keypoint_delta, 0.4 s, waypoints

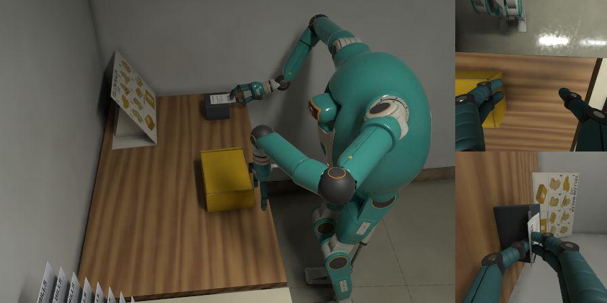R -4 1159 1868, -96 25 -10, -25 -97 -2, 0, tips 0 -6 145, 12 7 146, -12 7 147. L 83 1071 1126, 0 100 0, 8 0 -100, 90, tips 0 54 146, 12 -53 146, -12 -53 147. Base. Camera 1238, -2 62 78, 100 3 0

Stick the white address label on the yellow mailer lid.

R502498500499501500499501500t500511494i500491496m500490496 L500500500500500496500500505t500500500i500499500m500500500 B500500500
